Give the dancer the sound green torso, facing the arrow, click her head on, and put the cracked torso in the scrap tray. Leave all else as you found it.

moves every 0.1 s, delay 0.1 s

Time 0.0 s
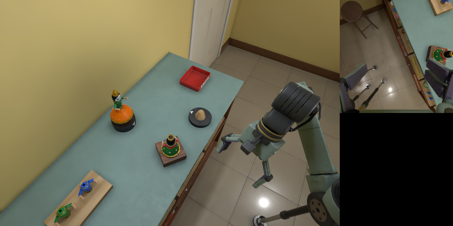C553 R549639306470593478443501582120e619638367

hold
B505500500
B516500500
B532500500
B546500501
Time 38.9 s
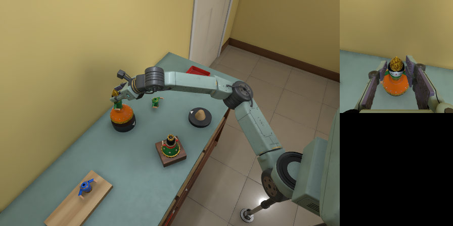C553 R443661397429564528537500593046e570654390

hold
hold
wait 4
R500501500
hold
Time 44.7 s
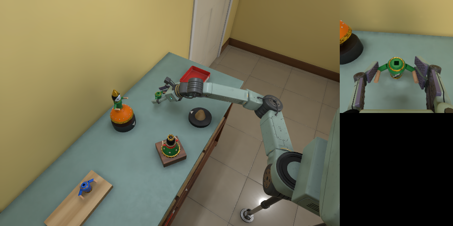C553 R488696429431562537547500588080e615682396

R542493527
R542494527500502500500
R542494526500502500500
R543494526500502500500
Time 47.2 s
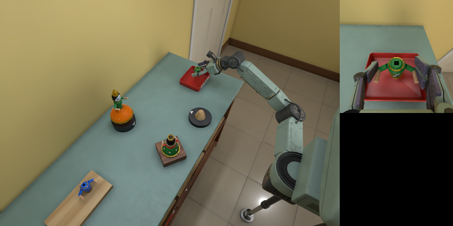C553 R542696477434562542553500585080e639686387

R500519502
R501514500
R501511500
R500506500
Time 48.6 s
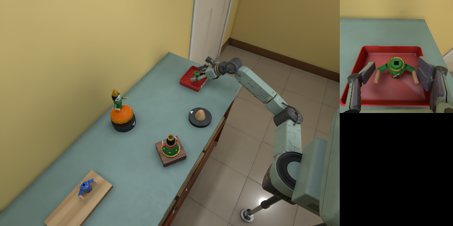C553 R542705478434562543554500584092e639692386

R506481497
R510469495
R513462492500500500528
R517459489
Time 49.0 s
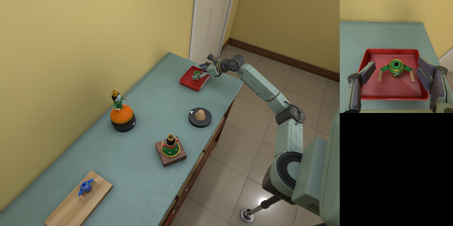C553 R544697476434562543554500584092e641688386

R521460487
R522465486
R521471487
R517477490
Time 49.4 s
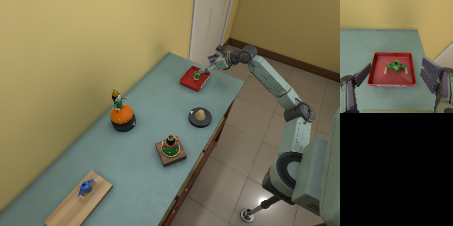C553 R551682472434562543554499584107e647680383

R511485493
R506493497
R502498499
hold
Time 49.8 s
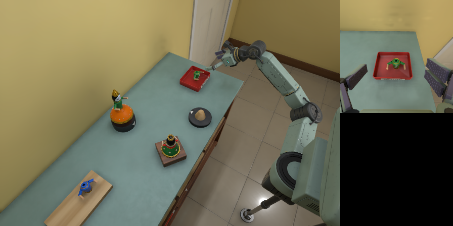C553 R557674468434562543554499584120e651677381

hold
hold
hold
hold
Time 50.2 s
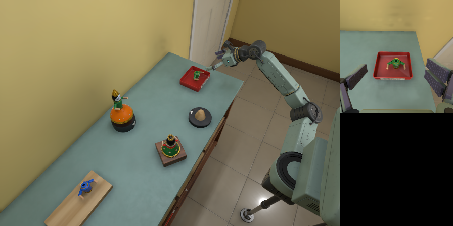C553 R557674468434562543554500584120e651677381

hold
hold
hold
hold
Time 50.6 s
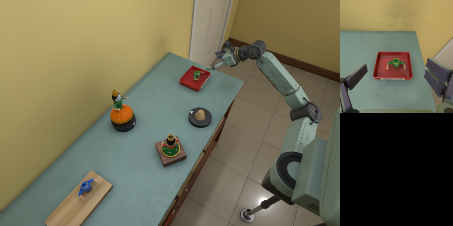C553 R557674468434562542554500584120e650677381

done
